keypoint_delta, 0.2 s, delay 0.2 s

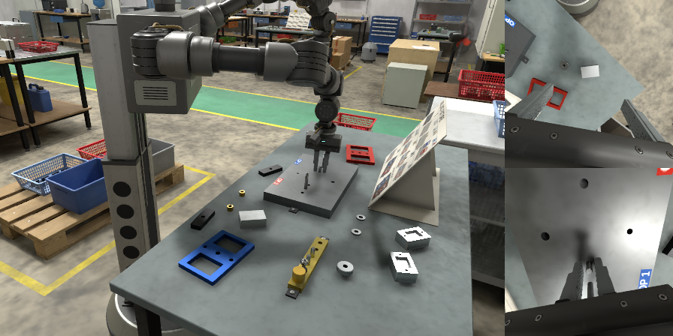R 245 528 1101, 0 100 0, -95 0 31, 20. L 271 298 1472, 0 100 0, 0 0 100, 110. Base. Camera 1422, 1 44 90, 100 -3 0

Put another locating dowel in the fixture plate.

R500480500 L500500500 B500500500
